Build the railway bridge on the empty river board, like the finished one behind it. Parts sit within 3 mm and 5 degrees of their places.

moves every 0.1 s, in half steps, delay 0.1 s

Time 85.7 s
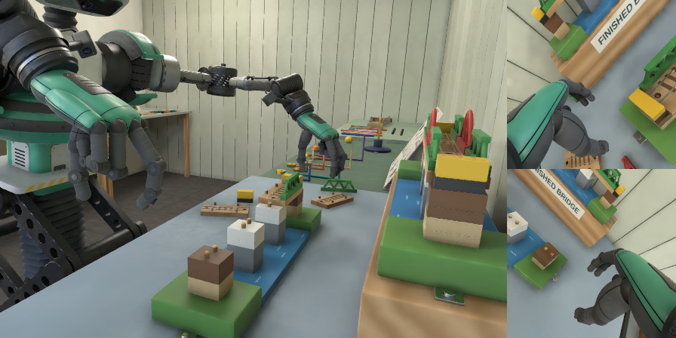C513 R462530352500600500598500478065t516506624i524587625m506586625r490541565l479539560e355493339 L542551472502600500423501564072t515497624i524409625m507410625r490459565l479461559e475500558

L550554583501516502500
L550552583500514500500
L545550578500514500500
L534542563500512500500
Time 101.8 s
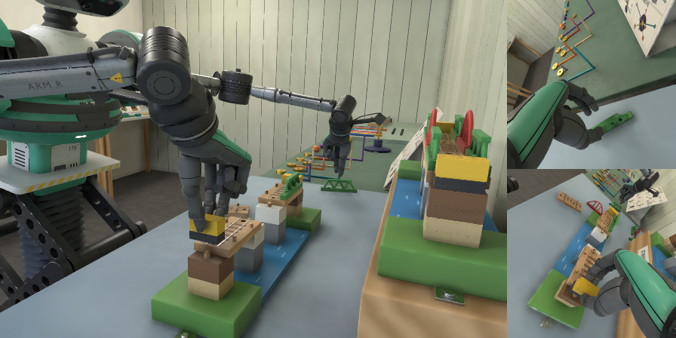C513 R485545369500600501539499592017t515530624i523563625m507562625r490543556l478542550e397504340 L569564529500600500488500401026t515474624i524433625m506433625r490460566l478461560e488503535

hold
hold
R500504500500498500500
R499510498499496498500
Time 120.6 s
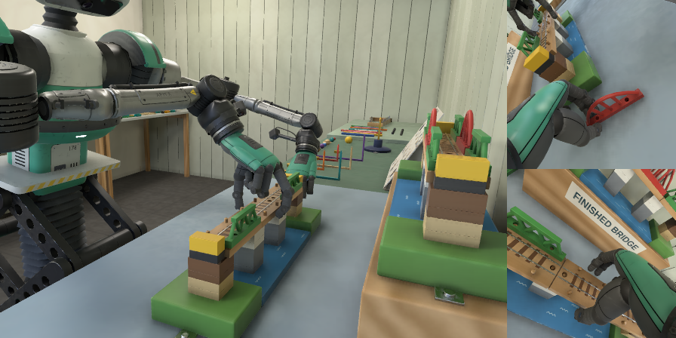C513 R505554412500600498591499458070t515504625i524589626m506590626r490541559l478541553e426506358 L529576485500600499536501593015t515467624i524438626m506438625r490460566l479461559e477509554

R484442479500494500500t500509500i500490500m500490500r500499505l501499505 Lt500498500i500505500m500505500
R472438456500492500500t500502500i500499500m500499500 Lt500497499i500501499m500501499
R462444438500488500500t500507500i500497500m500498499r500500499l500500499 Lt500492497i499502498m500502498r500500499l500500499
R455456428501484502500t500502500i500496500m500495500r500500501l500500501 Lt501487496i499504498m499504498r500500497l501500497
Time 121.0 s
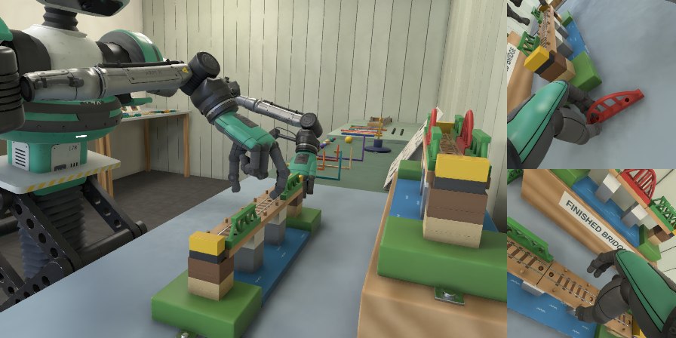C513 R502543408501600498592499461060t515509625i524584626m506584626r490540566l479539559e421501353 L529576485500600499536501593010t515467625i524442626m506442626r490460566l479461559e477509554

R451464423501484502500t500503500i500495500m500495500r500500501l500500501e415480446 Lt501487496i499506498m499506498
R449472420500484500500t500499500i499500500m500499500l500500501e407482451 L500496500r500500497l501499497e504494498
R449478420500484500500t500505500i500498500m500499500r500500499l500500499e401488458 L499478498m500506497r500500497e502486504
R449480418501482502500t500501500r499500500l500500499e400490467 L499456494500496500500r500500497l500500498
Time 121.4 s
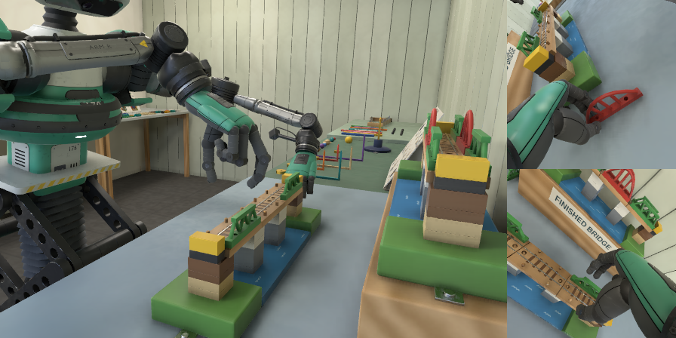C513 R492535392501600499596499472055t515511625i524581626m506581625r490540566l479539560e404497342 L529576485500600499536501593008t515464624i524441625m506441625r490460563l479461556e477509554

R449482420501482502500t500501500i500499500r499500500e402490475 L496436480500488500500r500500497l500500498
R454482424500484500500t500506499i500496499m500495499r500500499l500500499e408490484 L494416466500478500500
R463488440500488500500t500501500i500499500m500499500r501500500l500500501 L490404456500470500500r500499497l500499498
R473490459501492502500 L488402448498466501500
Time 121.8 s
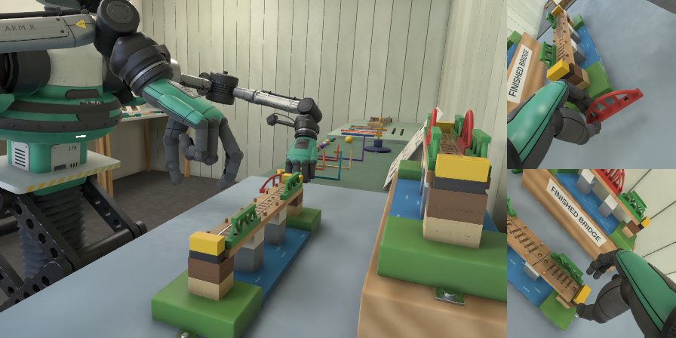C513 R481531375501600499599499484049t515515625i524579625m506579625r490540566l478539559e383495337 L528563481500600499528501596008t515464624i524441625m506442625r490460559l479460554e476504556

R487494480i500502500r500500501 L488408444498464501500
R497498493t500499500i500501500m500501500 L488418442500462500500r500499499l500499499
R502500499500500500500 L487436440500460500500
L485456441498460501500
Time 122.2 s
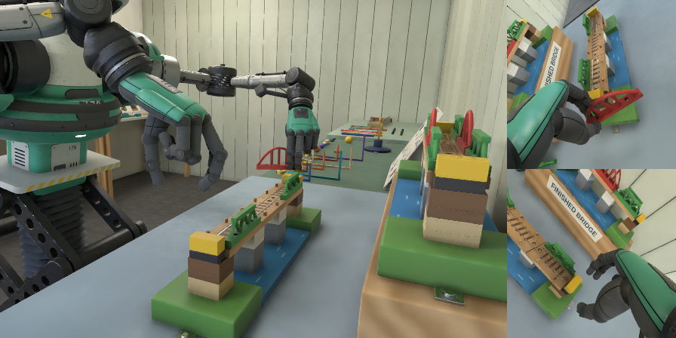C513 R477530369500600500599500488050t515515625i524579625m506579625r490540566l478539560e377495336 L525544469500600500502500600008t515464624i524441625m506442625r490459557l478459552e476499557

L485472441497460499500r499499499
L487484440499460498500
L487492440500462500500
L487494440498462501500e523492468
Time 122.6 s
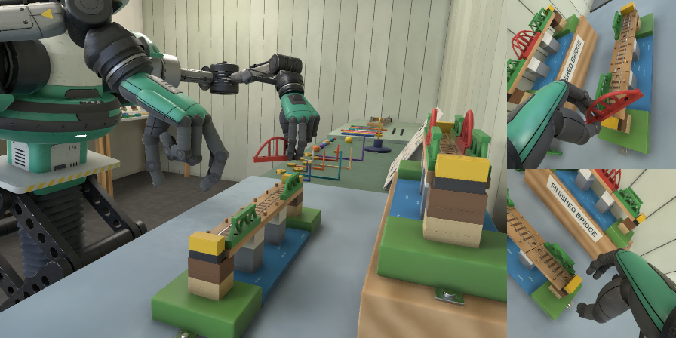C513 R478530369500600500599500488050t515514625i524580625m506579625r490540566l478539560e377495336 L522537457501600500473501596008t515464624i524441625m506442625r490458556l478458551e479498554

L485498441498460501500e523490464
L485498441500460500500
L484496439499460498500
L485500441500460500500
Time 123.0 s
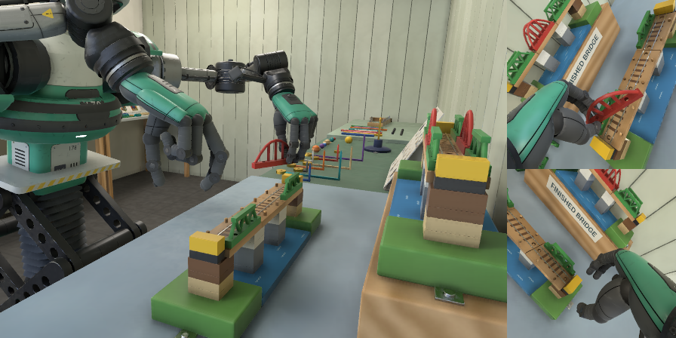C513 R478530369500600500599500488050t515514625i524580625m506579625r490540566l478539560e377495336 L520537444500600500447500585008t515464624i524441625m506442625r490458556l478458551e484496545

L485500441500460500500
L487498440500460500500
L485500441499460498500
L486504443499462498500e518494422
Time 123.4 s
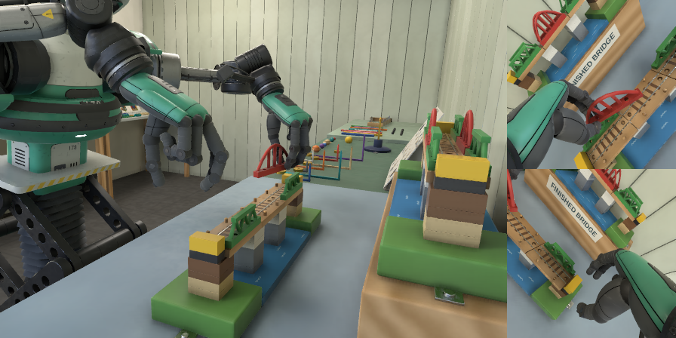C513 R478530369500600500599500488050t515514625i524580625m506579625r490540566l478539560e377495336 L517537431500600500425500566008t515464624i524441625m506442625r490458556l478458551e490496532

L486522447500466500500
L490536456500470500500
L492544473500482500500
L497540488500492500500
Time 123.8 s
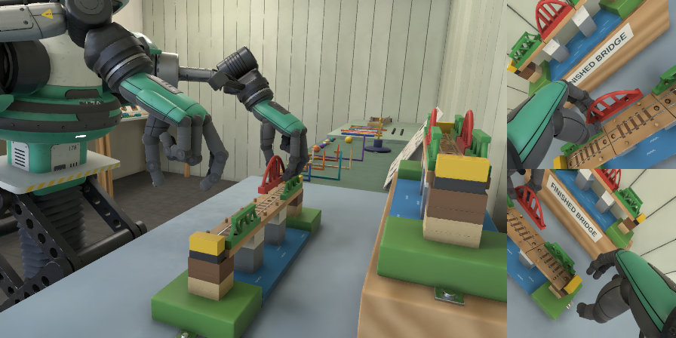C513 R478530369500600500599500488050t515514625i524580625m506579625r490540566l478539560e377495336 L514541420500600501410500544008t515464624i524441625m506442625r490458556l478458551e493497516

L499526498
L501508502497500499500
hold
L498498501
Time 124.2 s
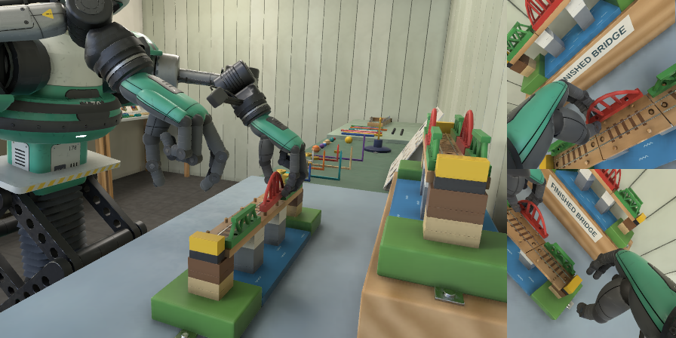C513 R478530369500600500599500488050t515514625i524580625m506579625r490540566l478539560e377495336 L514547419500600500409500541008t515464624i524441625m506442625r490458556l478458551e492500514

hold
L496504502498502501500
L495510502496504502500
L495512502
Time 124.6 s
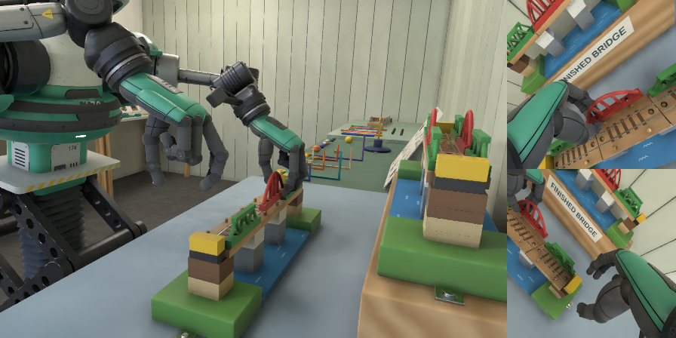C513 R478530369500600500599500488050t515514625i524580625m506579625r490540566l478539560e377495336 L514547419500600500409500542008t515464624i524441625m506442625r490458556l478458551e492500515

L498510501
L500510500498500501500
L500510500
L501510502
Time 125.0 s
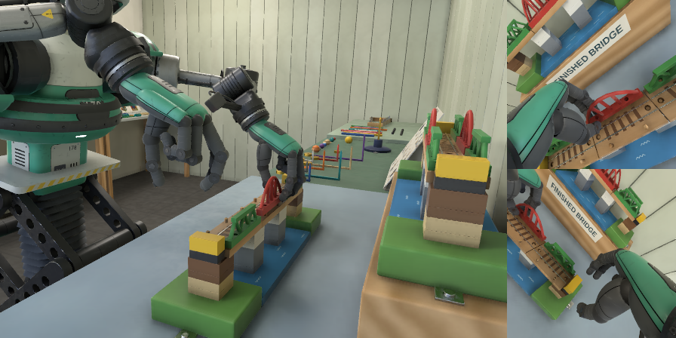C513 R478530369500600500599500488050t515514625i524580625m506579625r490540566l478539560e377495336 L513550419500600498410501543008t515464624i524441625m506442625r490458556l478458551e492502516

L500510500
hold
hold
hold
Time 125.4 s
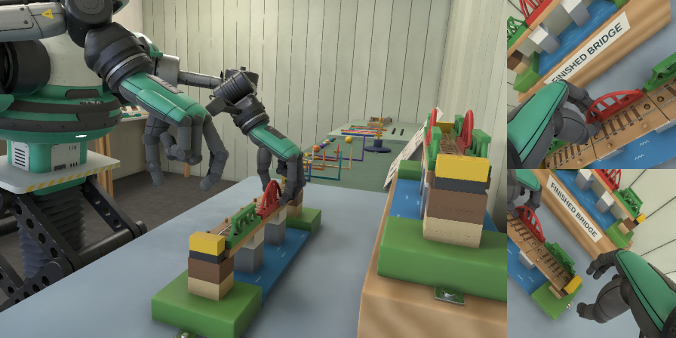C513 R478530369500600500599500488050t515514625i524580625m506579625r490540566l478539560e377495336 L513551419499600498410501543008t515464624i524441625m506441625r490458556l478458551e492503516

L500500500t501494498i499503499m500503499
L500498500t500499500i500500501m500501500
Lt500501500i500499500m500499500
Lt500502500i500499500m500498500
L498498501i500498499m500498499
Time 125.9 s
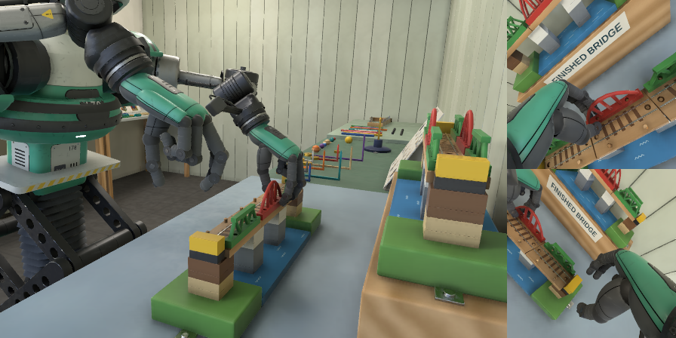C513 R478530369500600500599500488050t515514625i524580625m506579625r490540566l478539560e377495336 L513551419499600498410500543010t515466624i524440626m506440625r490458556l478458551e492503516

Lt500502500i500497500m500497500
Lt500505500i500495500m500495500r500500503l500501502
L501494502r500501504l501503503
L500472500r501503504l501502505e502482499
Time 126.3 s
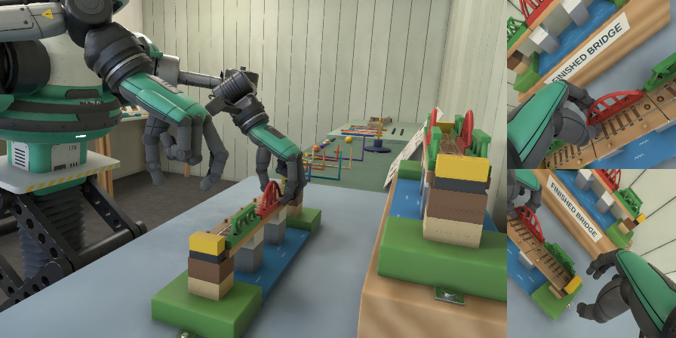C513 R478530369500600500599500488050t515514625i524580625m506579625r490540566l478539560e377495336 L513551419499600498410501543017t515468624i524437625m506437625r490458557l478459552e492503516

L500452500t500502500r500501505e504472498
L498458501r500500504l500500502
L498478501r500499503l500500502
L500490500r500500502
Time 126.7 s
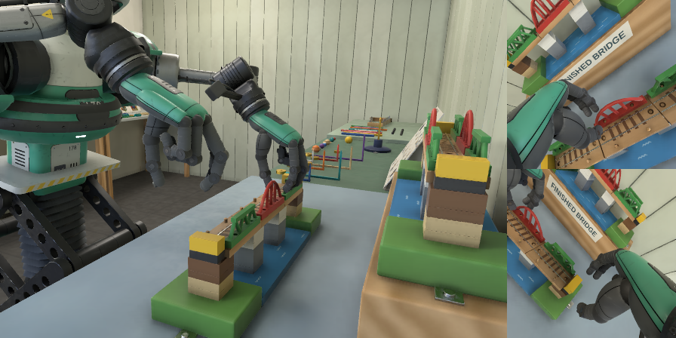C513 R478530369500600500599500488050t515514625i524580625m506579625r490540566l478539560e377495336 L513545419500600498410501543022t515472624i524434625m506434625r490460562l479461557e493499516

Lr500500502l500500502
L500498500
hold
Ll501500501
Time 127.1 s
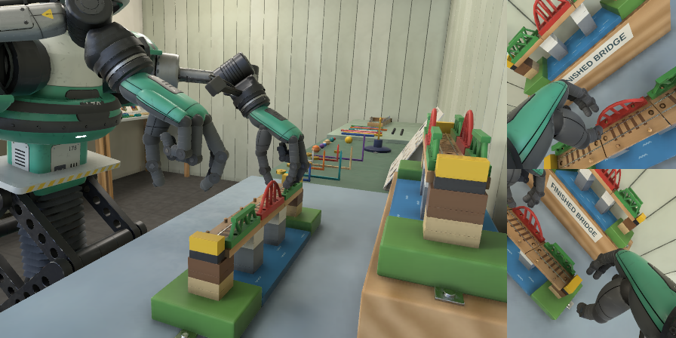C513 R478530369500600500599500488050t515514625i524580625m506579625r490540566l478539560e377495336 L513543419500600498410501543023t515472624i524434625m506434625r490459566l478461559e493498516

hold
Lt500501501i500498501
Lt500509502i499488502m499507496
L500500500t500523502i497475502m499521476
Lt500533499i494470499m500522460
Lt500530497i495474497m501512460
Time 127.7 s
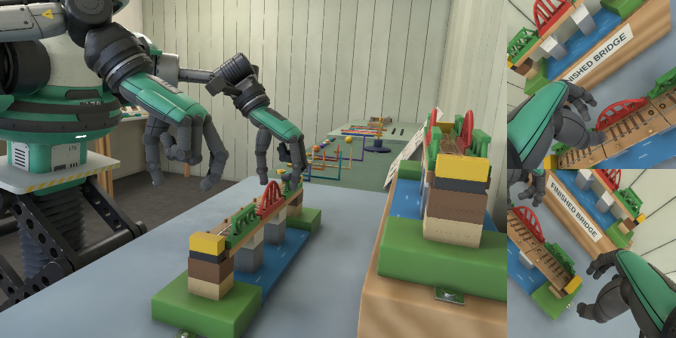C513 R478530369500600500599500488050t515514625i524580625m506579625r490540566l478539560e377495336 L513543419500600498410501543040t515488627i522415628m505451609r490459566l479461560e493498516

Li495485496m501501475
Lm500499490
Lm500499496
Lm500500499
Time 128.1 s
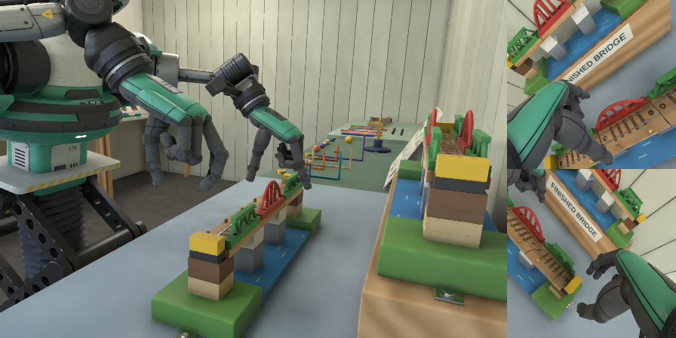C513 R478530369500600500599500488050t515514625i524580625m506579625r490540566l478539560e377495336 L513543419500600498410501543069t515512623i516398625m506456575r490459566l479461560e493498516

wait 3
L502500504t500498501i499500500
L511498526503508501500t500493502i499504501
L524498550504516500500t501491502i500505501m500500499l500500499
L537496575504524498500t500499500i500501500l500500499
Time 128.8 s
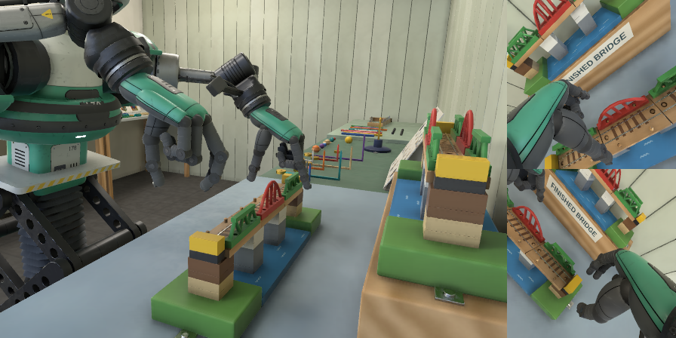C513 R478530369500600500599500488050t515514625i524580625m506579625r490540566l478539560e377495336 L514543421499600499410500545067t515510624i515399625m506456575r490459566l479461560e492498518

L547496591505528496500t500497500i500501500l500499500
L550496598505530496500t500498501i500503501l501500500
L550498598505530498500t500501500i500501500m500500501l500500501e465488590
L550500598505530498500t500502500
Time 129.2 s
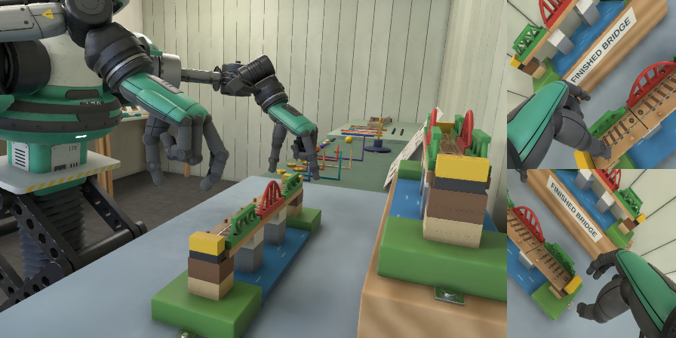C513 R478530369500600500599500488050t515514625i524580625m506579625r490540566l478539560e377495336 L523542439502600502421501561060t515504625i515403626m506456574r490459566l479461559e488498537

L550504598505530496500t500496501i500504501m500500499r500500499l500500499
L548512599505530496500t500489502i500510502m500500497r500500497l501500497
L546516594505530496500t500488502i500512502
L537514573503524497500m500500497r500500497l501500497
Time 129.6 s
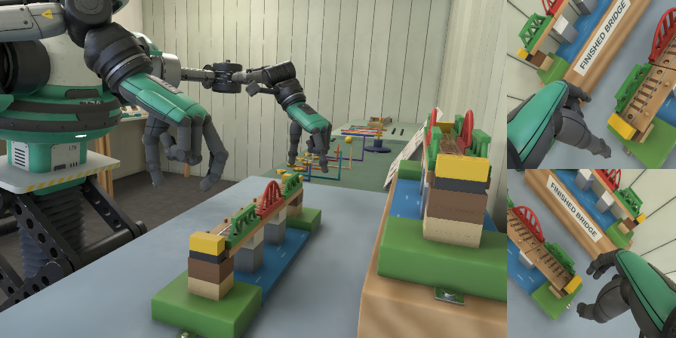C513 R478530369500600500599500488050t515514625i524580625m506579625r490540566l478539560e377495336 L532543457505600504434500575057t515503626i515405627m506456574r490459565l479461559e480497553

L525512552504516498500i500503500m500500497r500500497
L514506527502508499500m500500497r500500497l500500498
Lt500499500m500500497r500500497l500500498
Lt500511498i500486498m500500505r500500505l500500504
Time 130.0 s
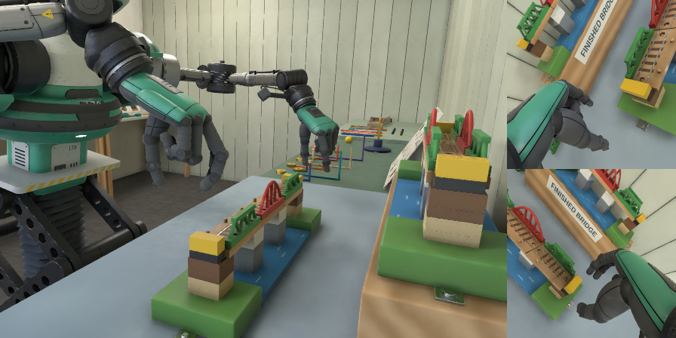C513 R478530369500600500599500488050t515514625i524580625m506579625r490540566l478539560e377495336 L539546472507600505447500585042t515493627i515416628m506456569r490460561l479461555e475497558

Lt500508499i500491499m500500505r500500505
Lt500501500i500500499m500500502r500499502l500500502
Lt500492501i500510501m500500497r500500497l500500497 B500506493
Ll501500497 B501517481
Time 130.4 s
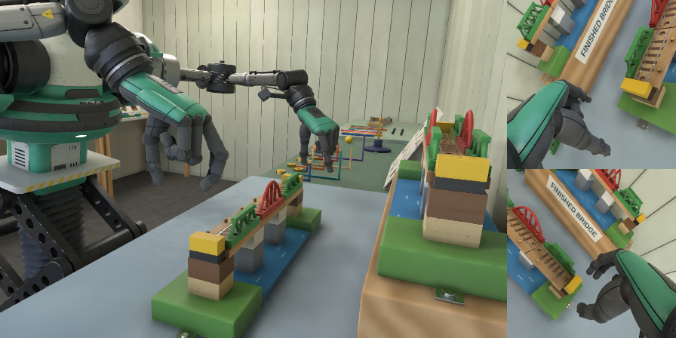C513 R478530369500600500599500488050t515514625i524580625m506579625r490540566l478539560e377495336 L539546472508600505447500585053t515500626i515408627m506456572r490460564l479461558e475497558

Lt500509498i500491498m500500503r500500503l500500503 B502530466
Lt500511498i500490498l500500504 B503541455
Lt500503499i500497499m500500502r499500502l500500502 B504550447
L503502505t500503499i500496499m500500501r500500501l500500501 B505555441
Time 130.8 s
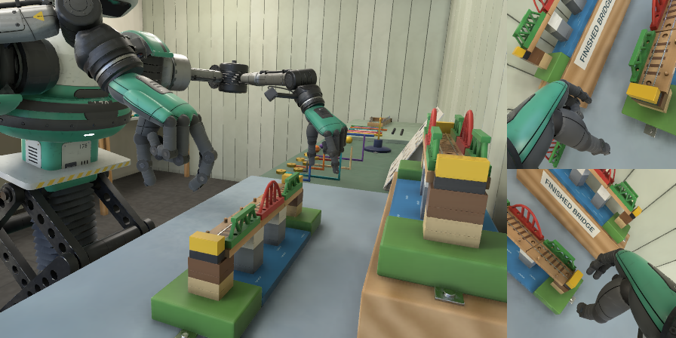C513 R474530371500600500598500479050t515514625i524580625m506579625r490540566l478539560e371495347 L544545467508600504454500589055t515502626i515407626m506457573r491460565l479461559e489497559

Lt500501500i500500501 B505557438
Lt500502499i500496499r500500501 B505555439
B504551444
R499500498 Li500498499 B504543451
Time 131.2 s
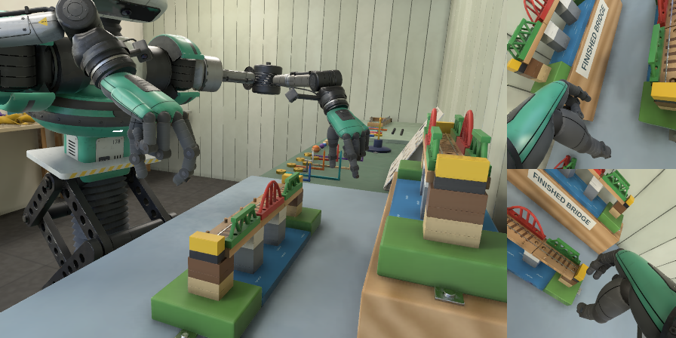C513 R468530378500600500593500462050t515514625i524580625m506579625r490540566l478539560e362495372 L555546460508600502471500596058t515504625i515405626m506457574r490460566l479461560e516497560

B503534462
B501522475
B500510489
hold
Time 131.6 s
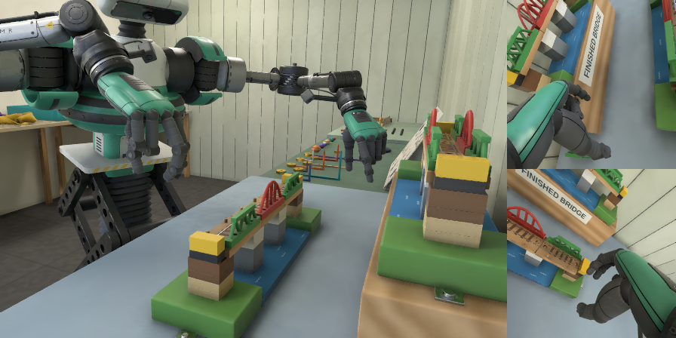C513 R465530382500600500588500452050t515514625i524580625m506579625r490540566l478539560e359495389 L561546454508600501482500598059t515503624i515403625m506457574r490460566l479461560e533497557

hold
hold
hold
hold
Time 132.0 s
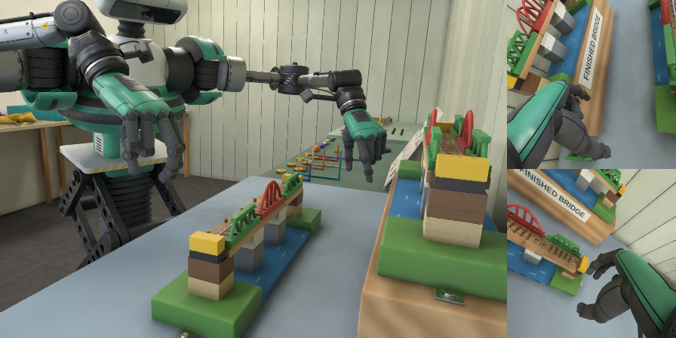C513 R464530381500600500587500451050t515514625i524580625m506579625r490540566l478539560e358495389 L560546453509600502483500599059t515503624i515403625m506457574r490460566l479461560e534497557

hold
hold
hold
R484514493500502500500 L510474510500504500500
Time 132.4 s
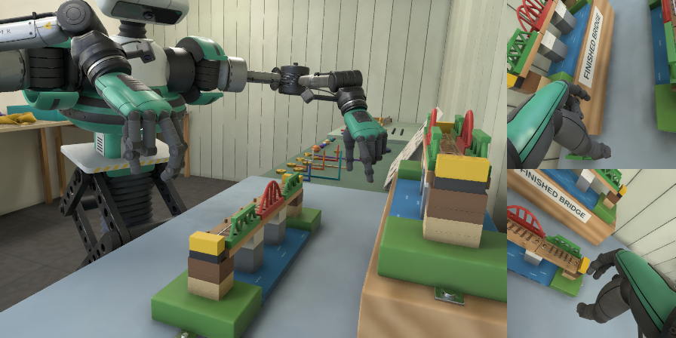C513 R465530382500600500587500451050t515514625i524580625m506579625r490540566l478539560e359495389 L560546453509600501483500598059t515503624i515403625m506457574r490460566l479461560e534497557

R469530486500504500500 L523448519501508499500
R450548477500506500500 L534424531500514497500
R440558470500508500500 L543416539500518497500
R437562467500508500500 L557432550501522496500
